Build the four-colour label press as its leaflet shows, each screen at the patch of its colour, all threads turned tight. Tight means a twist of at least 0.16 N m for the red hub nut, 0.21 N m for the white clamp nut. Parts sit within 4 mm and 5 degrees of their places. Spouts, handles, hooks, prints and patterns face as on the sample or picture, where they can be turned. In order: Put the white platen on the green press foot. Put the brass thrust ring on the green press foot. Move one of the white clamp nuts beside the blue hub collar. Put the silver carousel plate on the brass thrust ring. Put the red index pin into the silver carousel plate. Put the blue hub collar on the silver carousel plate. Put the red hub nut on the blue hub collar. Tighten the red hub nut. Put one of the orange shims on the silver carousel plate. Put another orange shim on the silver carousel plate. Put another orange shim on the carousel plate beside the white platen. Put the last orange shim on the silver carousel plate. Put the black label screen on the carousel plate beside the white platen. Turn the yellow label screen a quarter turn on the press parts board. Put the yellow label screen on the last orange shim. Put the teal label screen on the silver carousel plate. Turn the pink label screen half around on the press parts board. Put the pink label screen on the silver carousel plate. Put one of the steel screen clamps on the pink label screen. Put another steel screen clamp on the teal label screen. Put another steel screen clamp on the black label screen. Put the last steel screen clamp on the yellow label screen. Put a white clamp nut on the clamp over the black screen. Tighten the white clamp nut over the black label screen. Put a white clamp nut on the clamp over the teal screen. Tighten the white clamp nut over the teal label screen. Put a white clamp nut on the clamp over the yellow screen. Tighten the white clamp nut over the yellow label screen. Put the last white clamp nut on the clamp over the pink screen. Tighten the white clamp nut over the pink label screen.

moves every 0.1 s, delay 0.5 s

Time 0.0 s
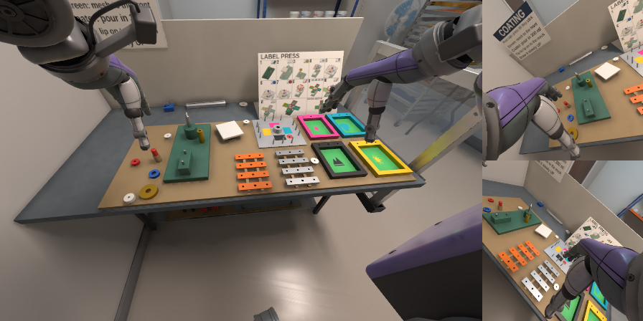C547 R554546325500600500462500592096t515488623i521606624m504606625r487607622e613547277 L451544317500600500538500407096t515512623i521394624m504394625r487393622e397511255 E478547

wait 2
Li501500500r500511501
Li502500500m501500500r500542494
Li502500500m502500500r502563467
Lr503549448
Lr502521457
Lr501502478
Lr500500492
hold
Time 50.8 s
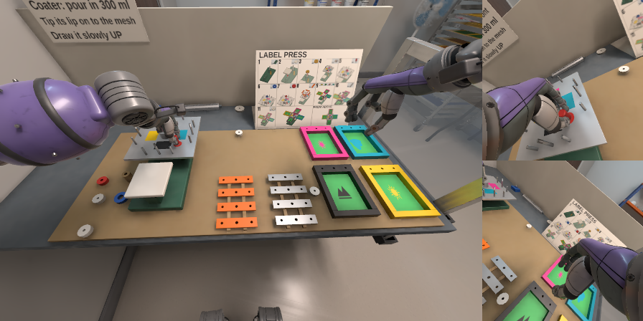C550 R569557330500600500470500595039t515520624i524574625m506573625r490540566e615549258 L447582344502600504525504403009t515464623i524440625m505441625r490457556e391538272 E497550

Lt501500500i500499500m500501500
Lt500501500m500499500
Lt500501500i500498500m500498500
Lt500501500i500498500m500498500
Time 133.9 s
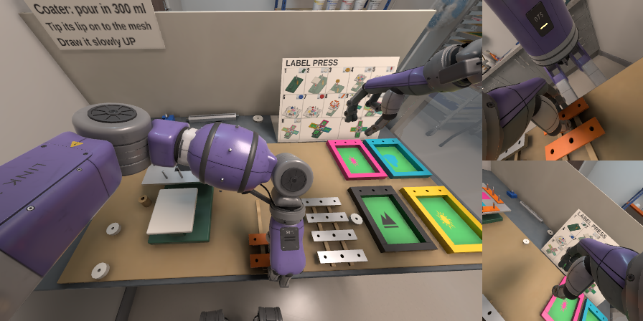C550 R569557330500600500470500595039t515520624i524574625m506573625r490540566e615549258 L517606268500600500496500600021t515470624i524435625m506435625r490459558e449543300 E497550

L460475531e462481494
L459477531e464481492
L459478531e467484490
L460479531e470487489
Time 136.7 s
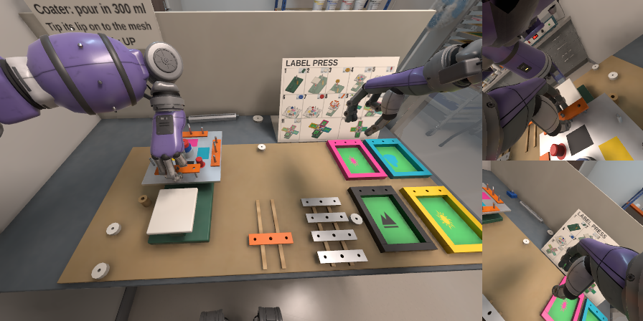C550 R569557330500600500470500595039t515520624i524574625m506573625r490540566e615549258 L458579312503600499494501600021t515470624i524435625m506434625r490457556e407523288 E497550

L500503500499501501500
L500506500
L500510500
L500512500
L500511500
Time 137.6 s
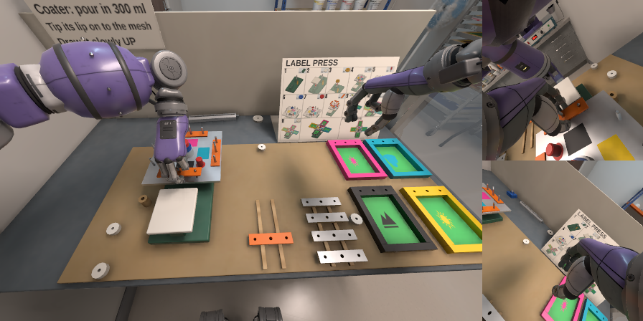C550 R569557330500600500470500595039t515520624i524574625m506573625r490540566e615549258 L458582312502600497495503600021t515470624i524435625m506434625r490457556e408525289 E498550

Lt501491498i499505499m500505499
Lt500499500i500501500m500501500
Lt500501500i500499500m500499500
Lt500502500i500499500m500499500
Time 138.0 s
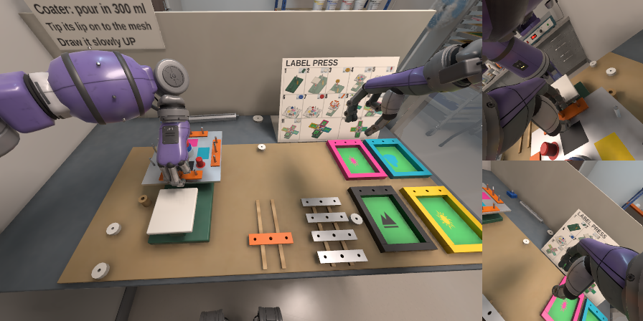C550 R569557330500600500470500595039t515520624i524574625m506573625r490540566e615549258 L458585312502600498495503600021t515470624i524435625m506434625r490457556e409527289 E497550

Lt500502500i500498500m500498500
hold
hold
Lt500502500
L501495500
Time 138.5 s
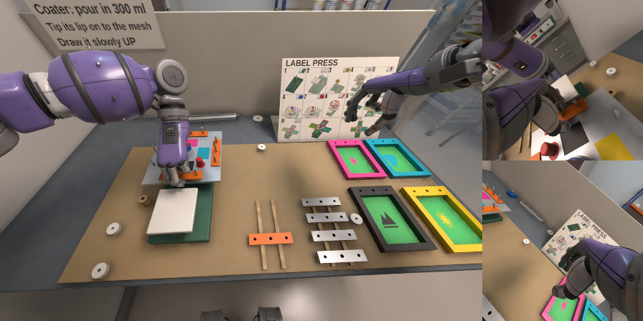C550 R569557330500600500470500595039t515520624i524574625m506573625r490540566e615549258 L458585312502600498495502600023t515472624i524433625m506433625r490457556e408527289 E497550

L502484499t500503500e500490500
L510477494m500499500r500501503e502487501
L523479486i500499500r500502506e507489504
L536488480500500501500t501501501m500499500r500503507e513493507
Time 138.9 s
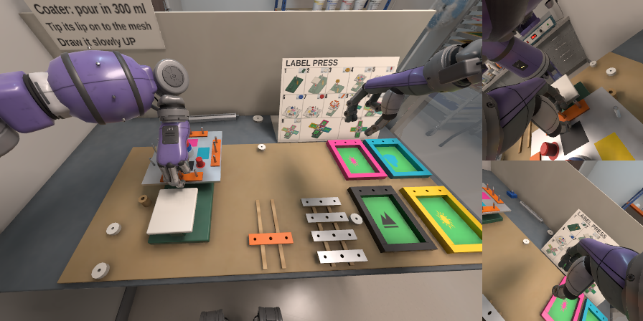C550 R569557330500600500470500595039t515520624i524574625m506573625r490540566e615549258 L458585312502600498495502600026t514472624i524432625m506431625r490457556e408527289 E497550

L546497475i500499500r500501506e520498511
L549505473i500499500r500500504e523502512
L549510471500501500500e527505513
L548513472501501500500e531505513
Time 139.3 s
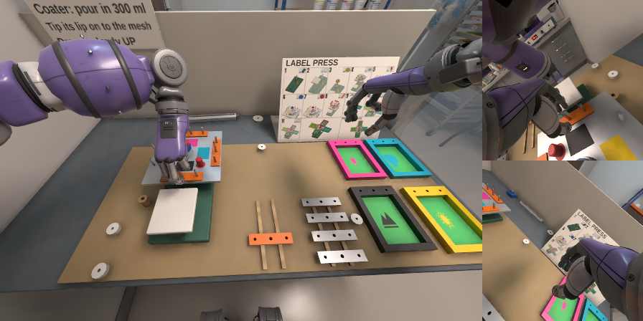C550 R569557330500600500470500595039t515520624i524574625m506573625r490540566e615549258 L460579311502600498495502600029t514475624i524431625m506431625r490457556e409524289 E497550

L548517473r500500501e532509512
L547520474e535512511
L545522474500500500500e536513509
L544525475501500500500e537515507
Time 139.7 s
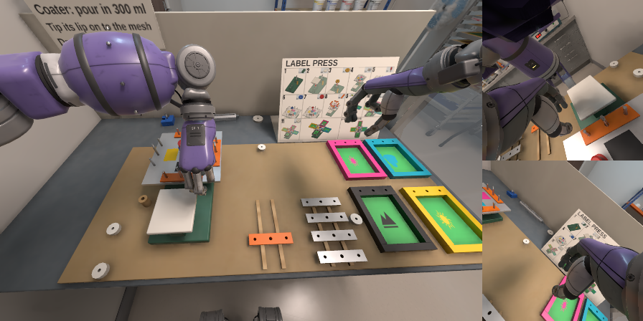C550 R569557330500600500470500595039t515520624i524574625m506573625r490540566e615550258 L477577302501600498495502600031t515476625i524430625m506430625r490460564e416523293 E497550

L542528476e538517505
L533527481e531517502
L521523488e520514500
L510516495
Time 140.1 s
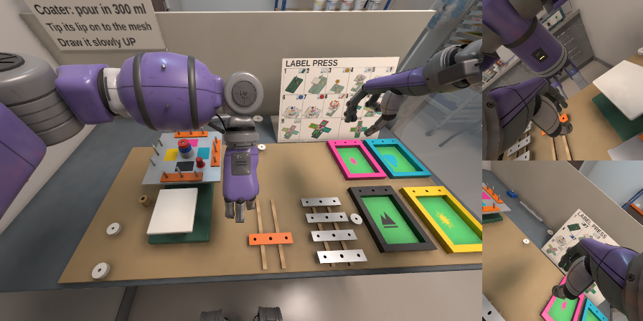C550 R569557330500600500470500595039t515520624i524574625m506573625r490540566e615550258 L497584290500600499496501600031t515476625i524430625m506430625r490459566e430526299 E497550

L503509498
hold
hold
hold
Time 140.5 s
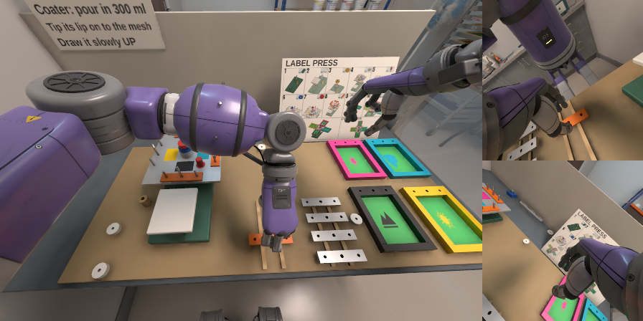C550 R569557330500600500470500595039t515520624i524574625m506573625r490540566e615550258 L514595280500600500496500600031t515476625i524430625m506430625r490459566e446533301 E498550

L500507501
L500513501501500500500
L500514500
L500512500t500496500i500502500m500503500
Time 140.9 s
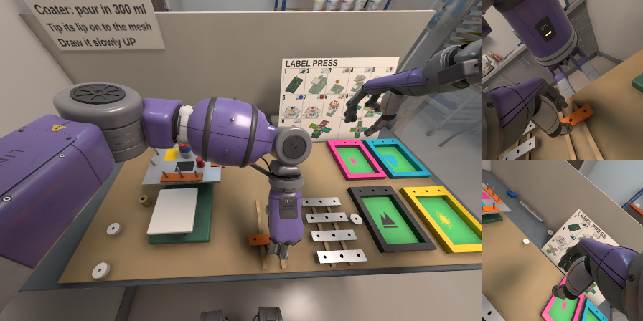C550 R569557330500600500470500595039t515520624i524574625m506573625r490540566e615550258 L517600279500600500496500600031t515476625i524430625m506430625r490459566e449536301 E497550

L500510500t500494500i500505500m500505500
L500509500m500505500
Lt500495500i500505500m500506500
Lt500496499i500501500m500502499
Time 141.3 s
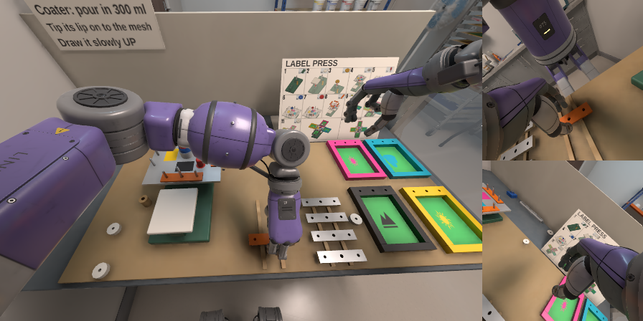C550 R569557330500600500470500595039t515520624i524574625m506573625r490540566e615550258 L517602279500600500496500600031t515476625i524430625m506430625r490459566e449537301 E497550

Lt501488497i499504499m499505498r500500498
Lt502480493i498508497m499508496r500500497
Lt502478493i498510497m499510496r500500497
Lt502478493i499511497m500511496r500500497
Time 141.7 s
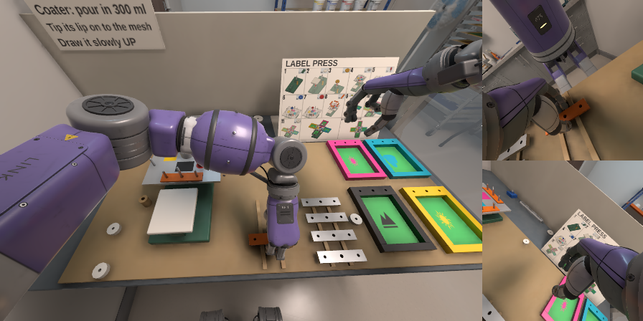C550 R569557330500600500470500595039t515520624i524574625m506573625r490540566e615550258 L517607279500600500496500600024t515472625i524433625m507434626r490459566e450540300 E497550

Lt501479493r500500497
Lr500500497
Lr500500497
L500499500
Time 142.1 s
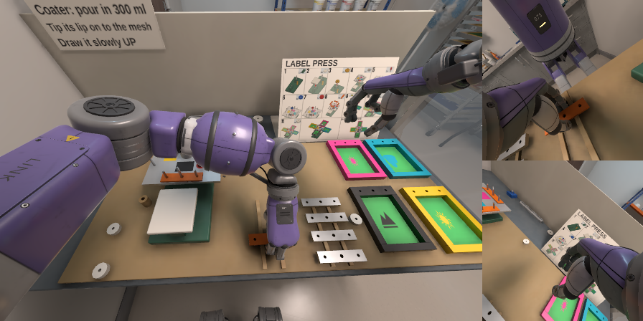C550 R569557330500600500470500595039t515520624i524574625m506573625r490540566e615550258 L517607279500600501496499600021t515471624i523434625m506435625r490459564e450540300 E497550

L499489501500498500500r500499497
L496478503500495500500e490485502
L485470510500490500500e474480501
L474467517500485500500t502479493r500499499e459479498
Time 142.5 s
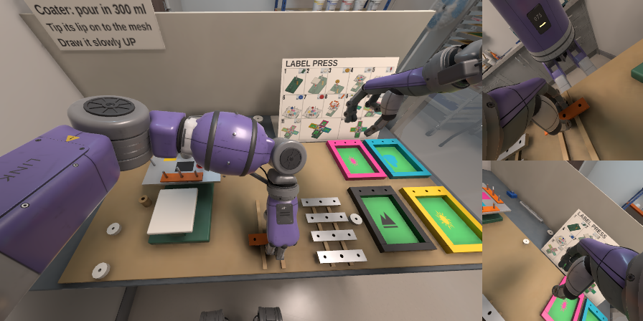C550 R569557330500600500470500595039t515520624i524574625m506573625r490540566e615550258 L517607279500600501496499600021t515470624i524435625m507435625r490459560e450540300 E497550

L465468522499481500500e451479494
L461472525499478500500e448481489
L460476527500477500500
L458477528500477500500
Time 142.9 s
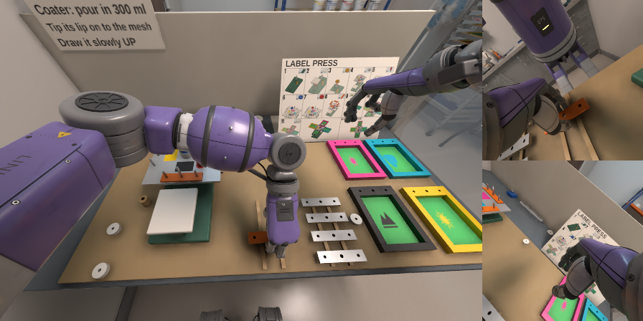C550 R569557330500600500470500595039t515520624i524574625m506573625r490540566e615550258 L516603280500600501493499600021t515470624i524435625m507435625r490458557e447537301 E497550

L456480529500476500500
L456481529500476500500e457489475
L457482529500476501500e463489475
L456483529500475501500e465491473
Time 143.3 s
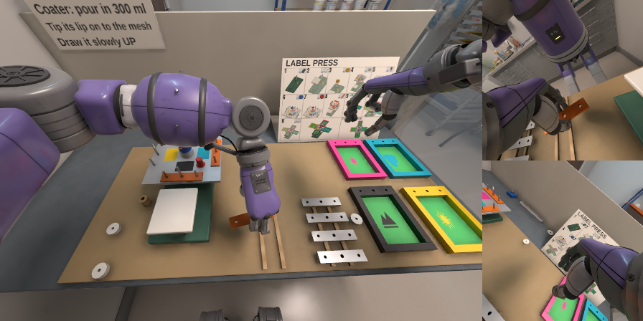C550 R569557330500600500470500595039t515520624i524574625m506573625r490540566e615550258 L503589288500600500467500594021t515470624i524435625m507435625r490457556e428528298 E498550

L456485529499475500500e470493474
L455486530500475500500
L455487531500476500500
L455489530500476500500
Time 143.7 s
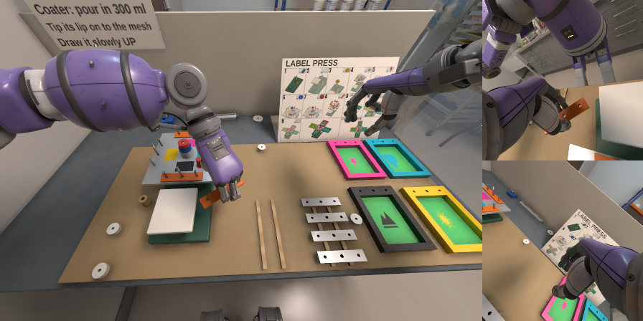C550 R569557330500600500470500595039t515520624i524574625m506573625r490540566e615550258 L485581300501600501437500577021t515470624i524435625m507435625r490457556e408524288 E497550

L455490530500477501500
L455492530500478501500e489496486
L458497528500480500500e493496490
L463501525501483500500
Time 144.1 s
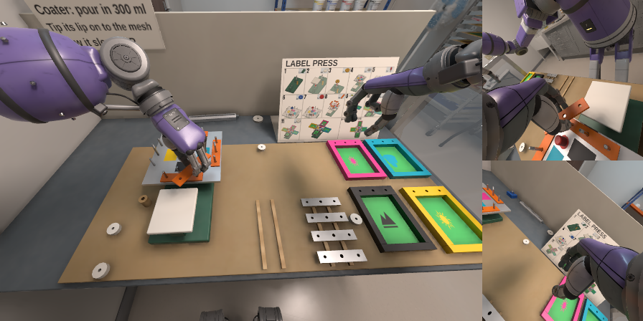C550 R569557330500600500470500595039t515520624i524574625m506573625r490540566e615550258 L466574313500600500413500549021t515470624i524435625m507435625r490457556e394521277 E497550

L475507517501488501500
L486512509500492501500
L496508503
L499503501
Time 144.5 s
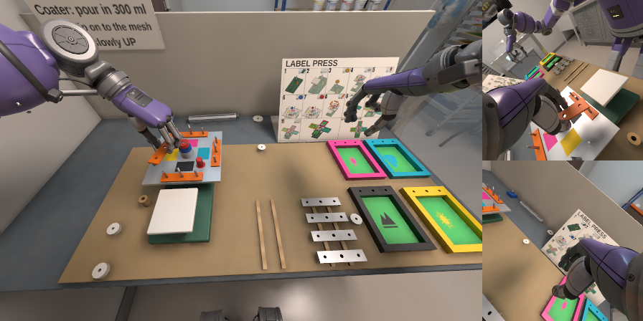C550 R569557330500600500470500595039t515520624i524574625m506573625r490540566e615550258 L447569325500600500402500518021t515470624i524435625m507435625r490457556e388520270 E498550

hold
hold
L501503499501498499500
L501506498501496498500
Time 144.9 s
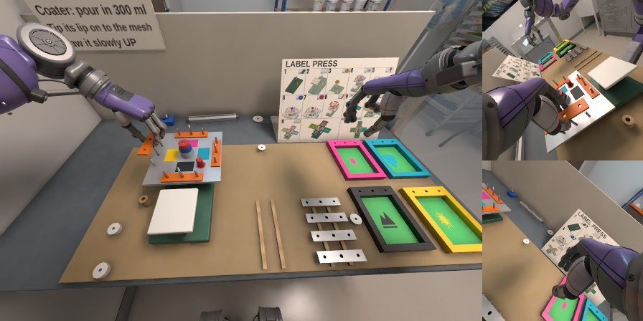C550 R569558330500600500470500595039t515520624i524574625m506573625r490540566e615550258 L435572333500600500400500498021t515470624i524435625m507435625r490457556e386522268 E498550

L501508498
L500509499
L500511500
L500511500500500499500t503479493m499512495r500499500
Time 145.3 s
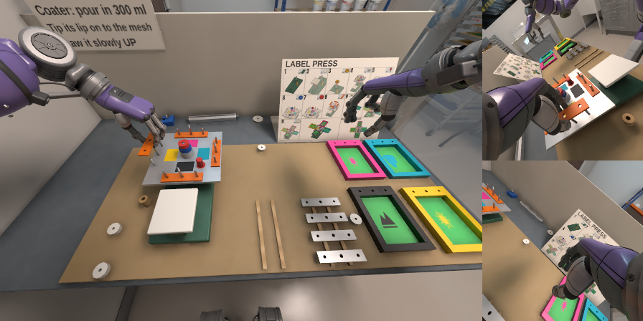C550 R569558330500600500470500595039t515520624i524574625m506573625r490540566e615550258 L435573333500600501400500497021t515470624i524435625m507435625r490457556e386522268 E498550

L500507500
hold
hold
hold
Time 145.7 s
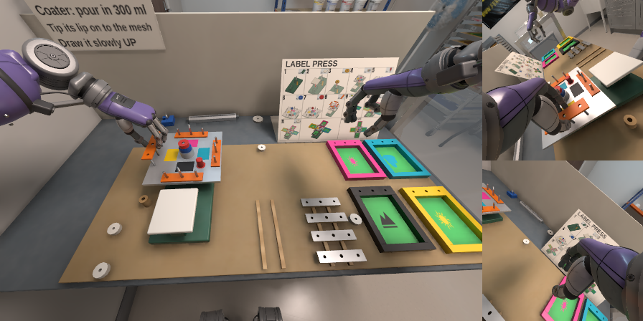C550 R569558330500600500470500595039t515520624i524574625m506573625r490540566e615550258 L435577333502600501400502494021t515470624i524435625m507435625r490457556e385524266 E498550

L500500500501501500500
L500500500502502499500
L500503500
L500506500
L500510500
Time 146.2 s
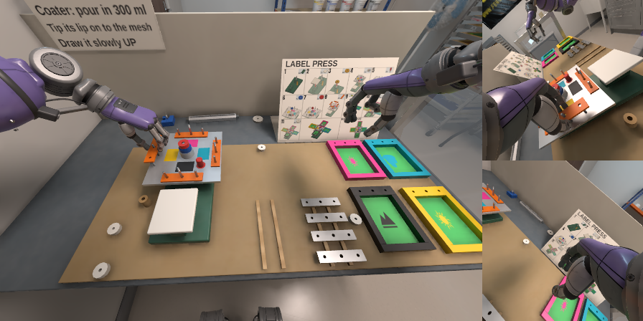C550 R569558330500600500470500595039t515520624i524574625m506573625r490540566e615550258 L435579333502600501400503494021t516470624i524435625m506435625r490457556e385525266 E497550

L500513500
L500512500
L501509500
L501505501
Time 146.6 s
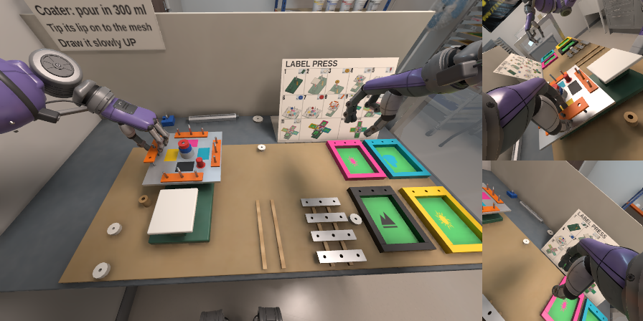C550 R569558330500600500470500595039t515520624i524574625m506573625r490540566e615550258 L435580333503600503400504496021t516470624i524435625m506435625r490457556e385526266 E497550

hold
L500500500
hold
R501501499 Lt501484495i499508498m500508497
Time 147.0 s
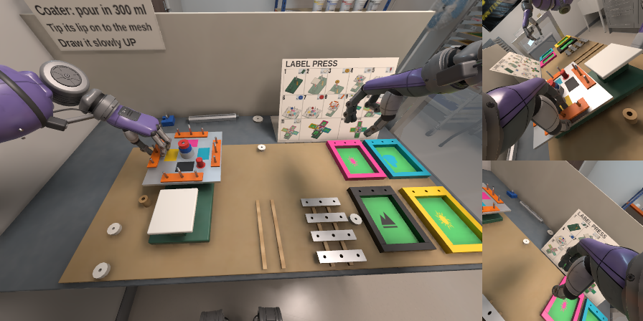C550 R569558330500600500470500595039t515520624i524574625m506573625r490540566e615550258 L435585333503600503400503496021t516470624i524435625m506435625r490457556e385527266 E497550

R507508496500502500500 Lt500494499i500503499m500503499
R513517493500503500500 Lt500501500i500499500m500499500
R519525489500504500500 Lt500501500i500499500
R522530487500505500500e511499464 Lt500501500i500498500m500498500
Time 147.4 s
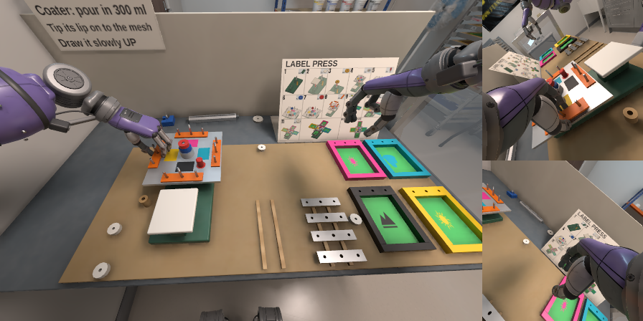C550 R569558330500600500470500595039t515520624i524574625m506573625r490540566e615550258 L435586333503600503400503496021t516471624i524435625m506435625r490457556e385528266 E497550

R524533486500506500500e502521467 Lt500502500i500498500m500498500e500497501
R528539484500507500500e493538466 Lt500503500i500497500m500497500
R531542482500508500500e488541464
R532543481499509499500 Lr500502504
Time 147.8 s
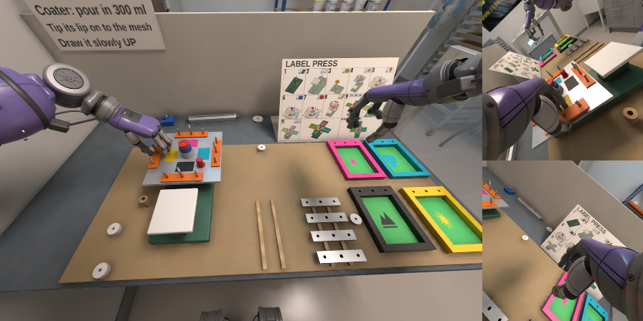C550 R573562328500600500473500596039t515520624i524574625m506573625r490540566e617549253 L436586333503600503400504496024t515473625i524434625m506434626r490457556e385528266 E497550

R530542481499508499500 Lr500501505
R527540483500507499500 Li500501500m500501500r500501505
R522535487500506500500 L500493500500499500500t500504500i500496500m500496500r500501505
R515526491500504500500 L499483501500496500500r500501504
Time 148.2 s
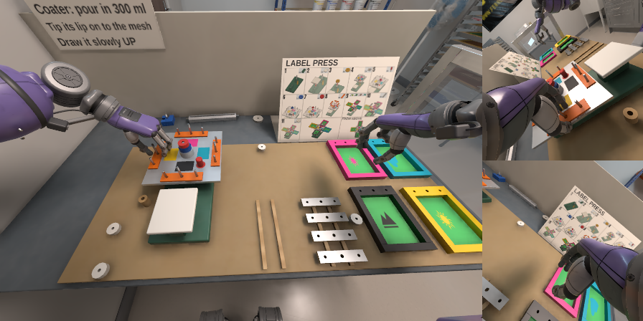C550 R584576322499600501482499598039t515520624i524574625m506573625r490540566e619556238 L436585333503600503400504496029t515475625i524431625m506431625r490457556e385527266 E498550

R509516495500502499500 L495472507500489501500r500501504
R503506498499501499500 L489466514499480501500
R500502500 L482463522499471500500
L477468528499467500500e497484494
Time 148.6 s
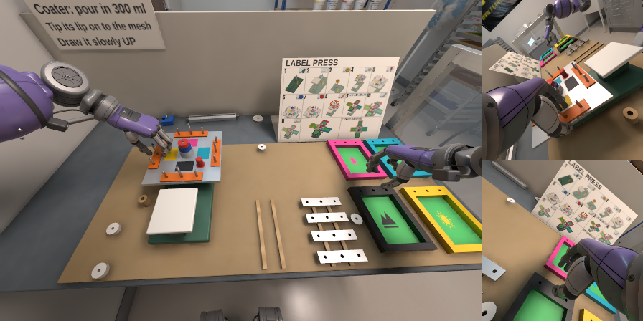C550 R596593315500600501493499600039t515520624i524574625m506573625r490540566e612569223 L435585333503600503400504496031t515476625i524430625m506431625r490458561e385527266 E498550

L476473531499465501500e501484498
L475477533499464501500e503485502
L473482534499464501500e505486504
L472483535500465501500
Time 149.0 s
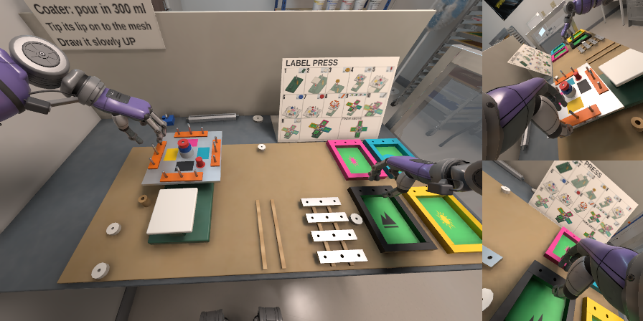C550 R599599313500600500496500600039t515520624i524574625m506573625r490540566e610573218 L432572337502600503403503475038t515480625i524426625m506426626r490459566e384523264 E497550

L472486535500467500500
L474490533500470500500
L478495528500475500500
L485500520500482501500
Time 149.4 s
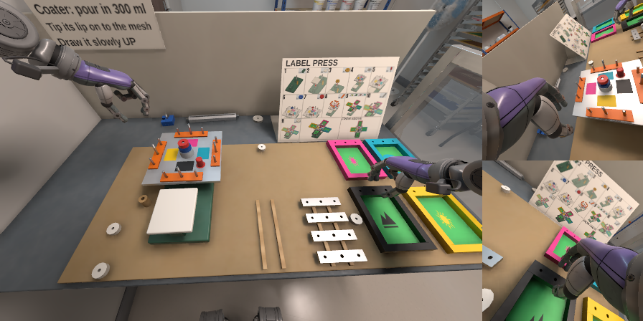C550 R599599313500600500496500600039t515520624i524574625m506573625r490540566e610573218 L422562350500600501428501431038t515480625i524426625m506426626r490459566e384517263 E497550

L491502511500490501500
hold
hold
hold
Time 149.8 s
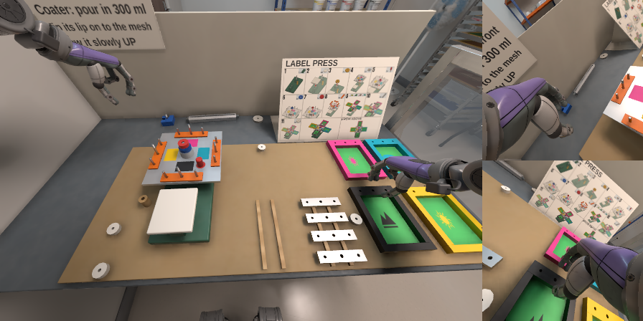C550 R599599313500600500496500600039t515520624i524574625m506573625r490540566e610572218 L410556364500600501466501406038t515480625i524426625m506426626r490459566e388512268 E497550

hold
R500507500
R500514500501500501500
R500515500
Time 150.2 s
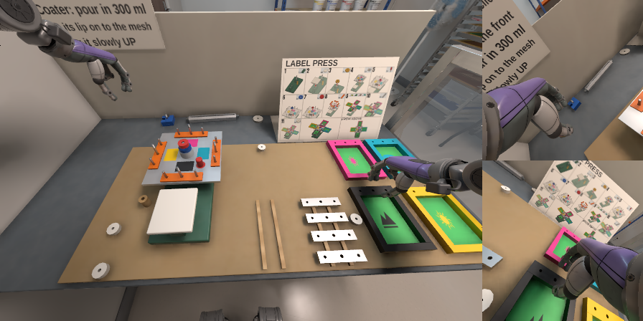C550 R599599313500600500496500600039t515520624i524574625m506573625r490540566e610572218 L407557368500600500478500402038t515480625i524426625m506426626r490459566e390511271 E497550

R500513500t500503500i500498500m500497500
R500511500t500509500i500492500m500492500
R500509500i500491500 L500501500
R500505500t500508499i500497500m500497499r500500499
Rt501517495i499495498m500493497r500500497
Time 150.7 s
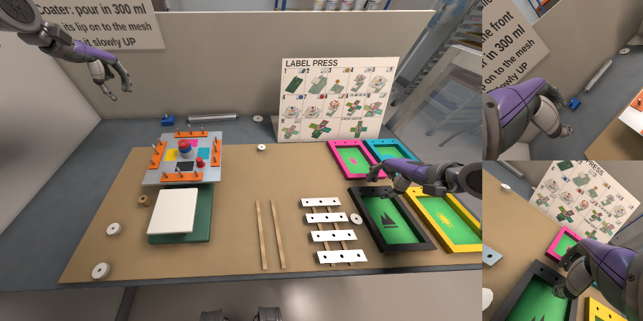C550 R599602313500600500496500600039t515520624i524574625m506573625r490540566e609574218 L407557368500600500478500402038t515480625i524426625m506426626r490459566e390511271 E497550

Rt503527490i498489496m500488495
Rt503527490i498488496m500487495r500500497
Rt503527490i499486496m499485494r500500497
Rr500500497
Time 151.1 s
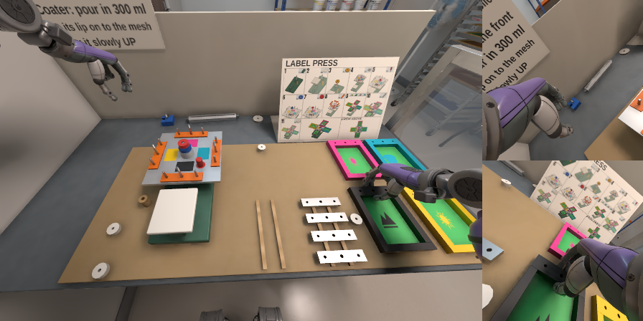C550 R599606313499600501496499600028t515525625i524568625m506568626r490540566e607575216 L407557368500600501478500402038t515480625i524426625m506426626r490459566e390512271 E497550

Rr500500497
Rr500501497
hold
hold
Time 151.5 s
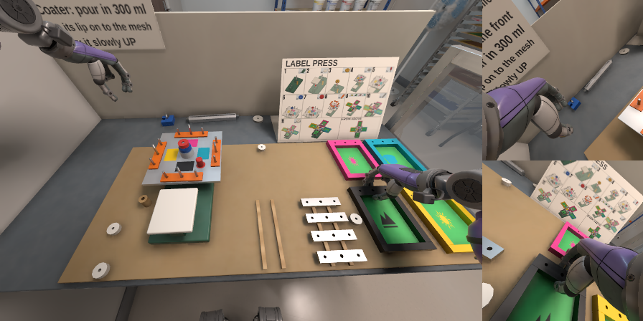C550 R599607313499600501496499600024t515528624i523568625m507568625r490540563e607575216 L407557368500600501478500402038t515480625i524426625m506426626r490459566e390512271 E497550

R500489500m500486495r500501498
R499478501
R494475504
R486479507r500501499
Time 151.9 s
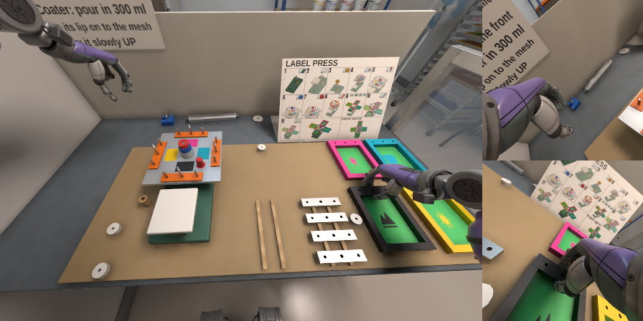C550 R599607313499600501496499600024t515528624i524567625m506567625r490541559e607575216 L407557368500600500478500402038t515480625i524426625m506426626r490459566e390512271 E497550

R472481513
R460482518499500500500
R452482519e504494540
R449482518e498498545
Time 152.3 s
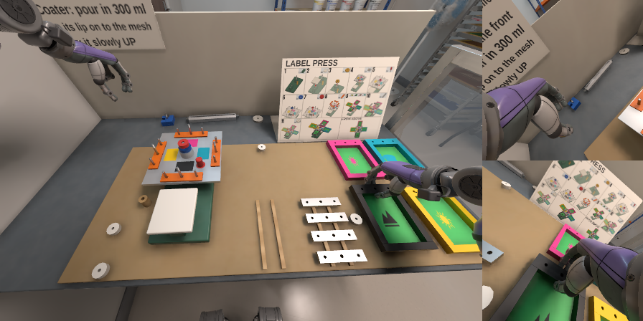C550 R599603313499600501496499600024t515528624i524567625m507567625r490542557e608574217 L407557368500600500478500402038t515480625i524426625m506426626r490459566e390512271 E497550

R448483516e491503547
R447484515e484507550
R446484513e476510551
R445485511e469511550
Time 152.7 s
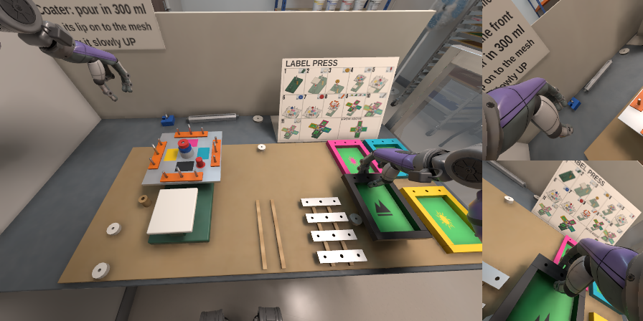C550 R588595318499600500496500600024t515528624i524567625m507567625r490543556e611571226 L407557368499600501478500402038t515480625i524426625m506426626r490459566e390512271 E497550

R445485509499499500500
R444485507
R444485505e467494545
R444485503e474482543
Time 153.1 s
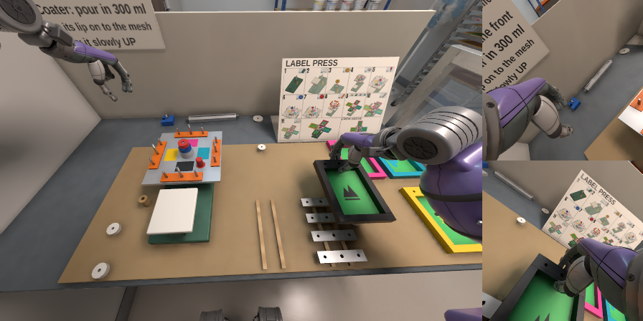C550 R566588325500600500496500600024t516528624i524567625m507567625r490543556e608572246 L407557368499600501478500402038t515480625i524426625m506426626r490459566e390512271 E497550

R444485501500500501500e475475542
R443486499499499501500e472472541
R443487497e468470539
R444487495e465468535
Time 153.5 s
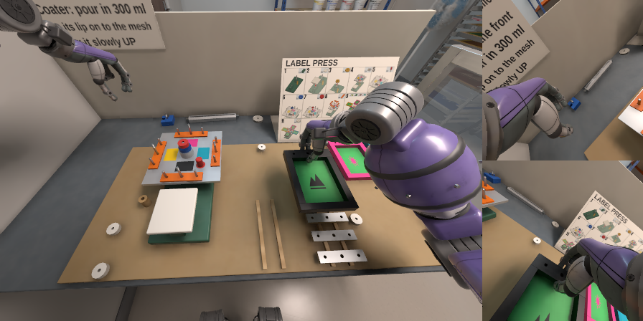C550 R542581329500600499495501600024t516528624i524567625m507567625r490543556e593575267 L407557368499600501478500402038t515480625i524426625m506426626r490459566e390511271 E497550

R444487493e463466532
R443488490e460464528
R445490488499500501500e459464523
R446489486e458462518
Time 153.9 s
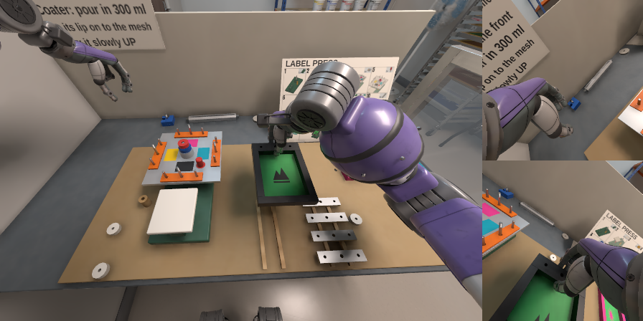C550 R519576329500600499495501600024t516528624i524567625m507567625r490543556e582566285 L407557368499600500478500402038t515480625i524426625m506426626r490459566e390512271 E497550

R447491483e457460514
R447492480499499501500e456459509
R450496478e456462504
R457498478e459466499 L500499500
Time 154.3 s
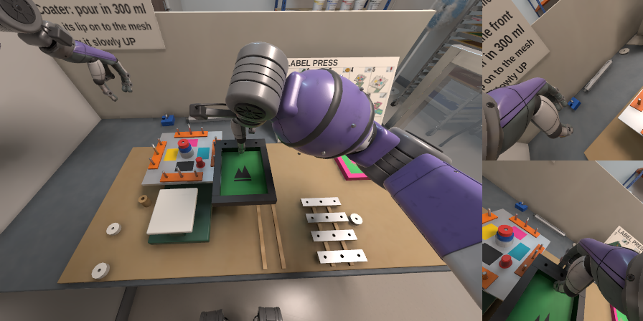C550 R495571326500600498495502600024t516528624i524567625m507567625r490543556e566552299 L407557368499600500478500402038t515480625i524426625m506426626r490459566e390512271 E497550

R471505484e474476498
R483509490e486483498
R494507496e495493499
hold
